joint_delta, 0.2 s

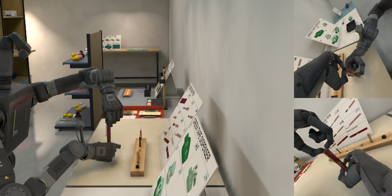R joints 51 42 -60 125 -160 35 -62, 471 27 50, 5 95 -29, 100 -6 -3, 2, tips 17 34 106, 19 58 107, 7 45 63, -10 43 56, -22 41 51. L joints 112 36 -86 106 101 -58 2, 476 13 137, 2 -5 -100, -36 93 -5, 2, tips 18 -33 107, 19 -56 108, 6 -45 67, -10 -41 59, -21 -41 54. Torso joints 175. Base. Camera 672 -1421 582, -3 98 -22, 100 3 -1

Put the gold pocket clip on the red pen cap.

R497499499498499500500498t502520490i504481487m500500500r499499500l501500500 L500500500500500500500499t500500499i500501500m500500500r500500501l500500500 B500500500
